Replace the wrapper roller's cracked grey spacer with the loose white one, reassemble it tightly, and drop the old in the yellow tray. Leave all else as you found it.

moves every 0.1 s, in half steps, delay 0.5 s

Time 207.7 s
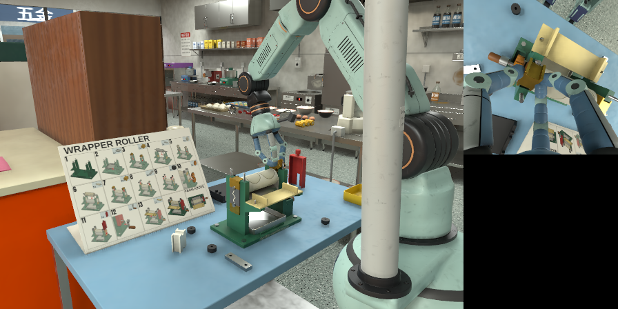C516 R533574504524592469423499437014t500468646i505503646m494503646e556466464

R500470500
R500472500
R500484500
R500494500
hold
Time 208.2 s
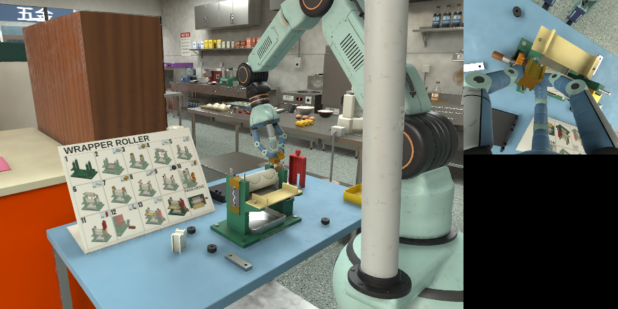C516 R533566505524592470423499437014t500468646i505503646m494504646e557463461

hold
R503478503503508497500
R509462506508518494500
R522474518511526490500
R536498529511532488500
R544524537516544485500
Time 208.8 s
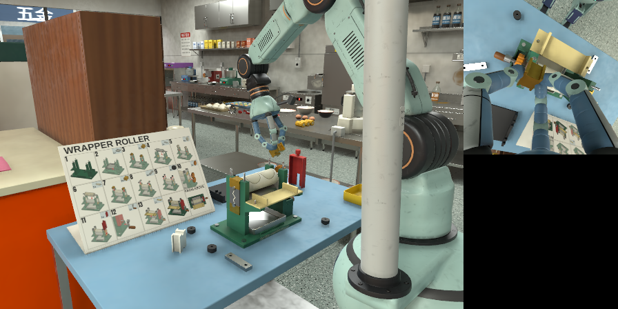C516 R533562505524592469423499437014t500468646i505503646m494504646e558462460

R550544541521556480500
R552552539524562479500
R552554541526568477500
R552554541528572478500
R550554541530574478500
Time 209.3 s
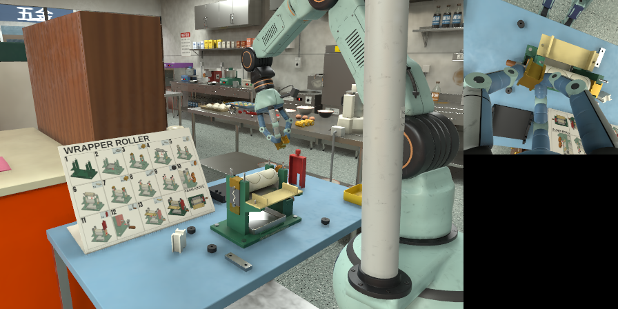C516 R539558510524593472411510456014t500468646i505503646m494504646e561461460

R550554539530576478500
R550554539531578481500
R552556541531578481500
R552554541531578481500
R550554541531576483500
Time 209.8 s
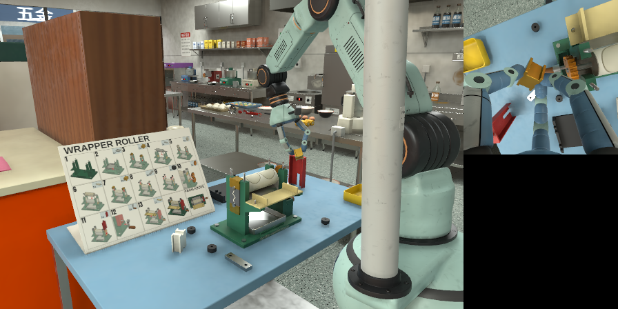C516 R553573521527593477408532521014t500468646i505503646m494504646e564467470

R550554541530572485500
R550558539530570485500
R547558536528566486500
R542564533525560490500
R533564526523550491500
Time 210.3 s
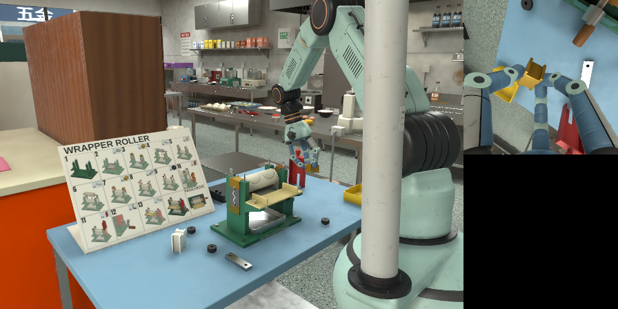C516 R567588532529594482454530584014t500468646i505503646m495504646e567475480

R521560515518540492500
R507548506511526497500
R501536502507512498500
R502526500t500512496i485491490m514492490
R500512500t500504499i495497497m505497497
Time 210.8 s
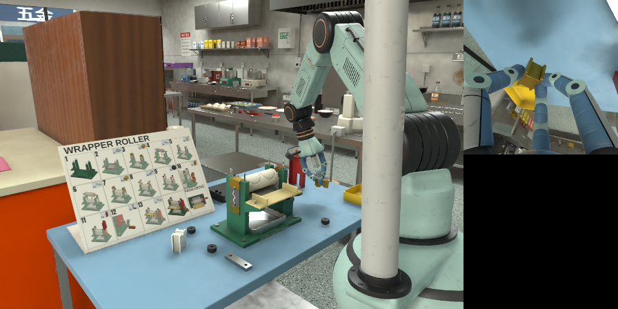C516 R580606543531594487520507598014t500468646i505503646m495504646e571487490

Rt500499500i501501500m499501500
Rt500497500i503502500m497502500
R499500498t500496500i504502500m496502500
Rt500483500i523513500m476513500
R500500500t500486500i525514500m473515500
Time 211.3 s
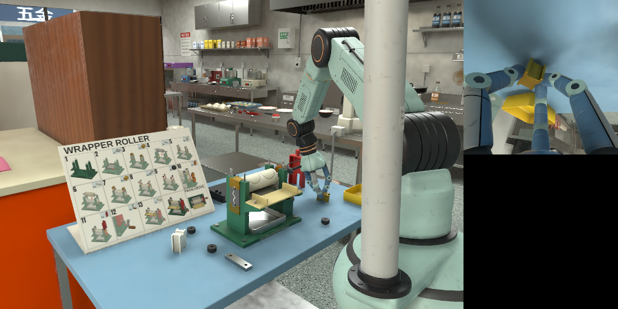C516 R581616544532594489532500595014t500467646i505504646m494504646e571493493

Rt500494500i521511500m478512500
Rt500504500i510505500m490505500
Rt500509500m498501500
Rt500509500
hold
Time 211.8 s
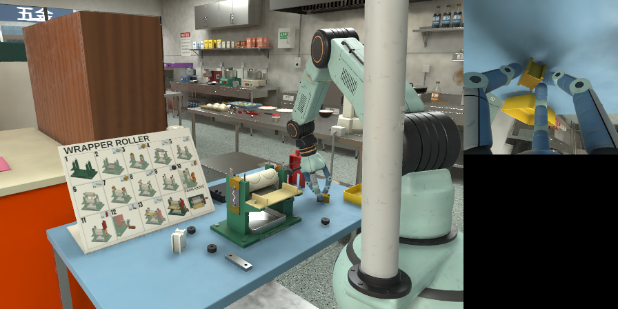C516 R581616544532594489532500595041t500456647i517511647m482511646e571492493

hold
hold
hold
R500476500t500496500i504503500m496502500
R500448500498498501500
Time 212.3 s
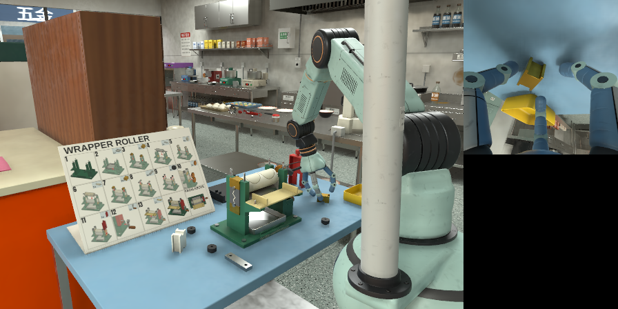C516 R581615544532594489532500595060t500461647i532518647m467519646e571492493

R500418500495486505500t500496500i504502500
R500398500492472506500
R495390495492464508500
R489392487490460508500
R475402477490458508500
R461412466487454509500
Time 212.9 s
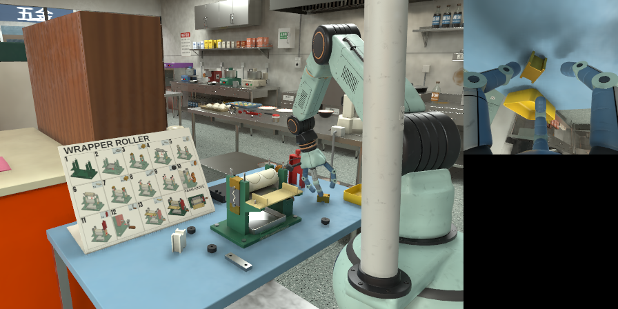C516 R581608544531594488530502595065t500459647i535521647m464520646e572486489

R447424454487450509500
R437436444487448509500
R427450435489446510500
R420460429489442510500
R415468424487438509500
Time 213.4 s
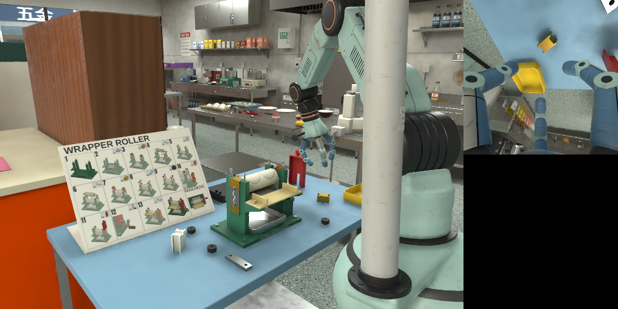C516 R576578539527596492488511599068t500458647i536521647m464521646e573468474

R414474422487436509500
R410476421489434510500
R412476423491436510500
R412474423491436510500
R413474424492438508500
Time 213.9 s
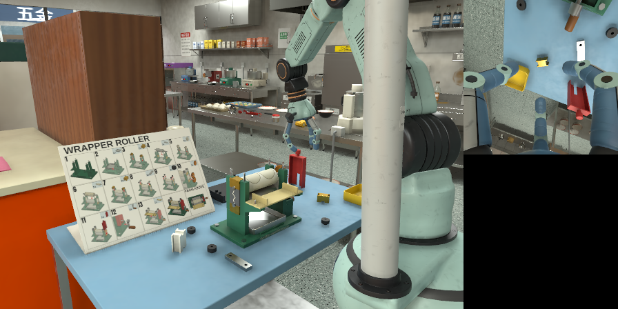C516 R558565523522597496443516581068t500458647i536521647m464521646e569457456

R412476421492438508500
R412480421494440507500
R417492426494448507500
R425504435495456505500
R435520445497462505500
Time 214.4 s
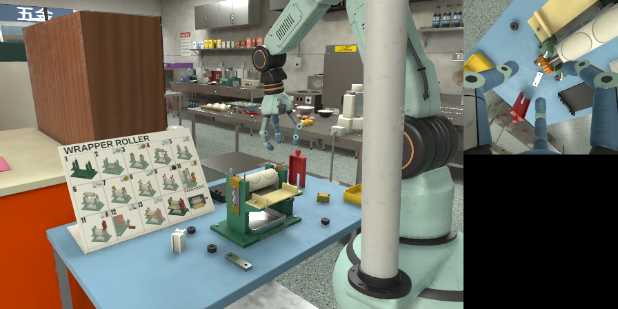C516 R532557500515599500405515526068t500458647i536521647m464521646e567451441

R445536454497466505500
R459552463497472503500
R471562475499474504500
R484558488500480502500
R493546494500486502500
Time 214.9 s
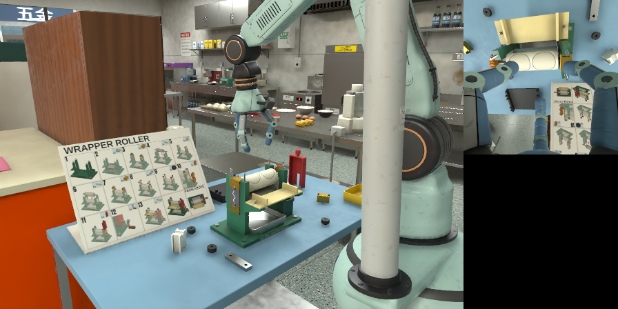C516 R513556483510599503402511482068t500458647i536521647m464521646e564450434

R499526498500492502500
R500508500
hold
hold
R502512500
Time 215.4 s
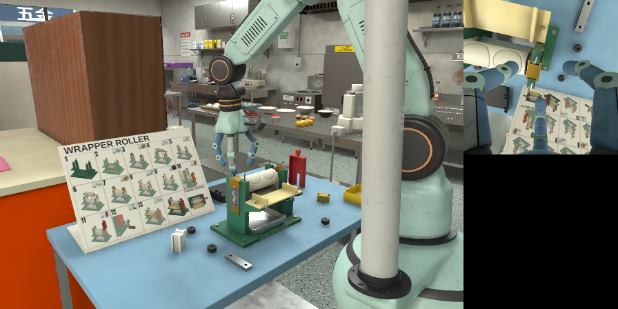C516 R504570475508600504409509459068t500458647i536521647m464521646e556453437

R502524499
R502528500
R500526500
R500522500
R500516500
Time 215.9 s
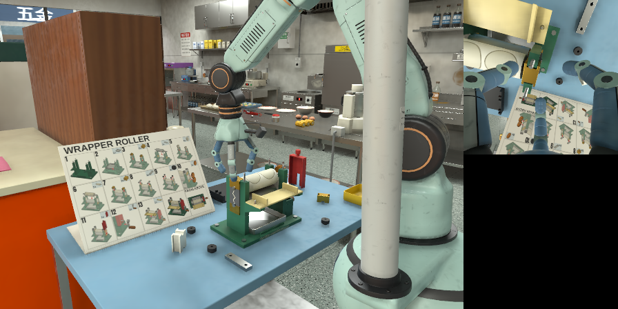C516 R504572475507600504410508457068t500458647i536521647m464521646e555453438

R500508500
hold
hold
Rt500505500i495498500m504498500
hold
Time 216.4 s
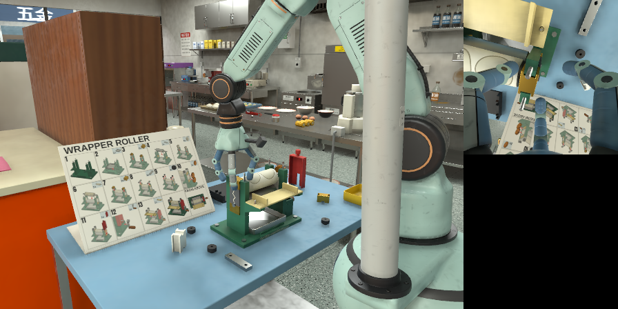C516 R505579475507600504410508457068t500458647i536521647m464521646e552456440

Rt500505500i495498500
Rt500502500i495497500m504498500
Rt500500499i496497500m504498500
Rt500499500i496497500m504498500
Ri495497500m504498500
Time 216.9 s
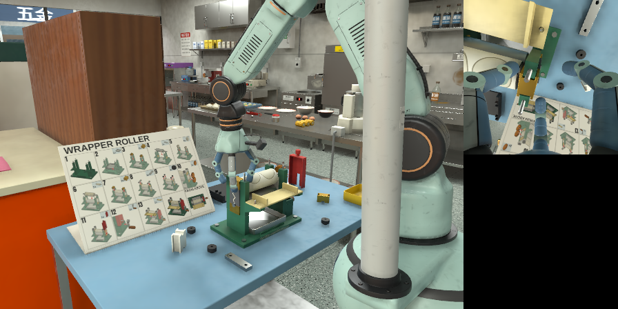C516 R505579475507600504410508457061t500462647i533519647m466519646e552456440

Ri495497500m504498500
Ri495497500m504498500
Ri495497500m504498500
Ri495497500m504498501
Ri495497500m504498501
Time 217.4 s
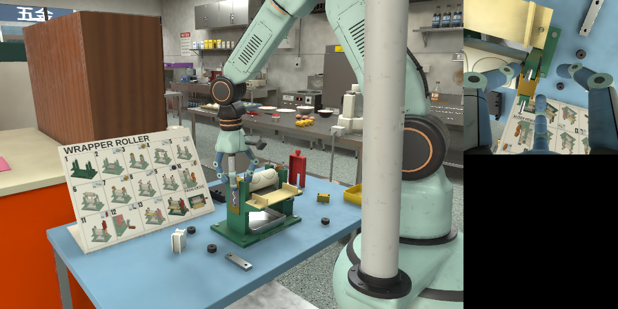C516 R505579475507600504410508457052t500461647i526515647m472517646e552456440

Ri495497500m504497500
Ri495497500m505497500
Ri495497500m505497500
Ri495497500m505497500
Ri495497500m505497500
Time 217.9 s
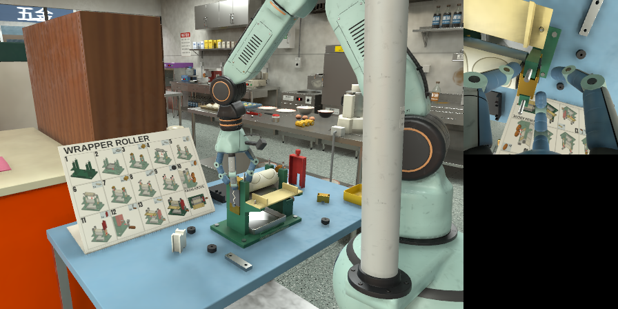C516 R505579475507600504410508457042t500461647i519511647m477514647e552456440

Ri495497500m505497500
Ri495497500m505497500
Ri495497500m505497500
Ri495497500m505497500
Ri495497499m506497499
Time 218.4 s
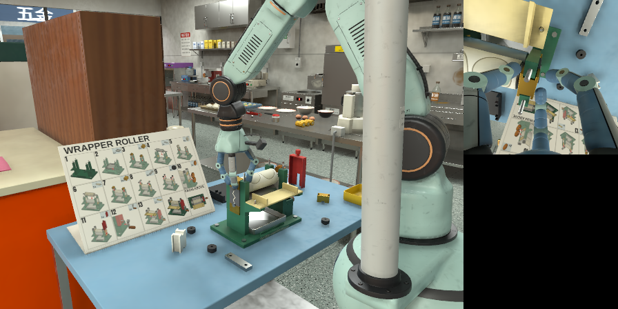C516 R505579475507600504410508457033t500461647i513507647m483510647e552456440

Rm506497499
Rm505496499
Rm505497500
Rt500508498i490495494m509494494
Rt500514497i484492490m514491490
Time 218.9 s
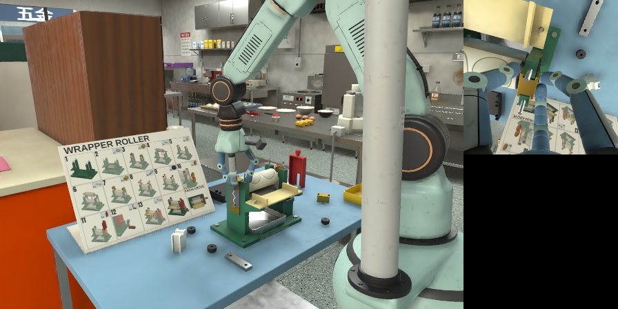C516 R505579475507600504410508457022t500461647i506503647m490506647e552456440

Rt500511497i487494492m511493491
R500500500t500511497i485493491m513492491
R500500500t500513496i483492489m515491489
Rt500515496i481491487m518490488
Rt500516495i480490486m519489486
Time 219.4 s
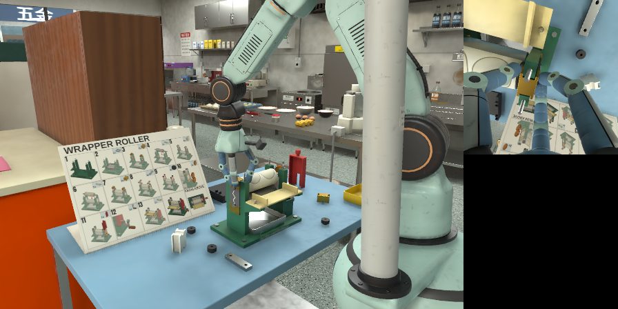C516 R505580475507600504410508457016t500464646i504500646m494504646e552456440

Rt500518494i478489483m521488484
R500498500501500502500t500520493i476488481m523487482
R500488498512500511500
R502478499522500520500
R503472497519500515500
R500472498
R498476500500500500500
R498478500
R500484500t500518494
